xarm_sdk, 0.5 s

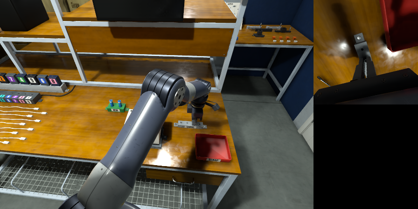R 593 -289 35, -1 1 -100, -100 -1 1, 8. Base. Camera -9 -187 710, 72 11 -68, 13 -99 -3
arm.set_servo_cartesian([592.8, -289.2, 34.5, 179.5, 0.7, -89.2])
arm.set_gripper_position(61)
base.move(0.0, 0.0, 0.0)

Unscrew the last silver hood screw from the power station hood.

arm.set_servo_cartesian([593.1, -288.7, 35.5, 179.4, 0.7, -89.5])
arm.set_gripper_position(177)
base.move(-0.1, 0.0, 0.0)
